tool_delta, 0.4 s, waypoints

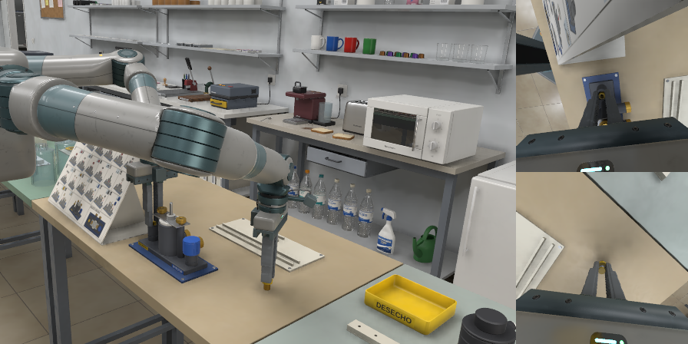R 49 551 1022, 0 100 0, -29 0 -96, 15. L -262 513 1230, 0 100 0, 74 0 68, 15. Base. Camera 590, 1 28 96, 100 -5 0

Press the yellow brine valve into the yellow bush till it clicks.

R500500500500500500493 L500500500500499500511 B500500500
